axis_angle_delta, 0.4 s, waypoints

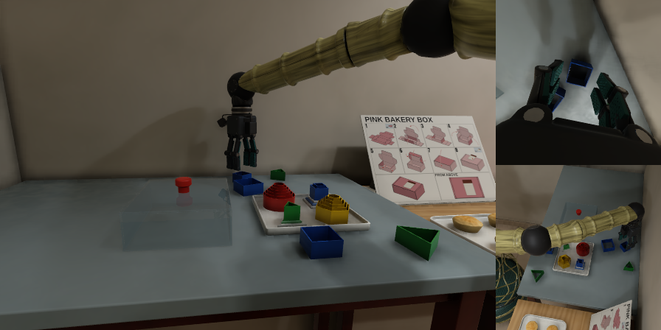R 972 -219 64, -1 -1 -100, 36 -93 0, 61. Camera 234 107 233, 88 -42 -21, -42 -91 1

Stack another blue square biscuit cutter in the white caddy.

position: 0.2 -0.1 -3.0; rotation: -0.12 -0.96 0.24 0.6
